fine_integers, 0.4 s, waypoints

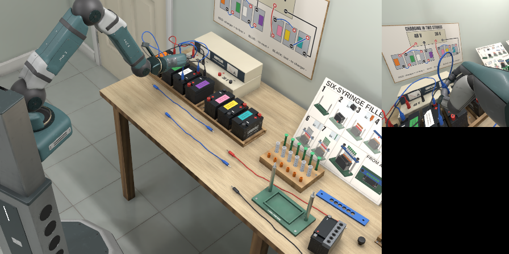R 688 -227 1008, 82 20 -54, 37 -90 23, 0, tips 17 35 106, 19 56 108, 7 45 63. Base. Camera -800 -1075 2226, 64 35 -68, 49 -87 2
68822,-22691,100819,26550,7003,15007,7,1740,3545,10578,1876,5567,10784,656,4536,6263,0,0,0

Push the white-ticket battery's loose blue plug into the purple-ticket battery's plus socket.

70944,-25167,92865,26602,4570,17563,0,1973,5283,9619,2232,3926,9607,658,4539,6255,9,4,-6
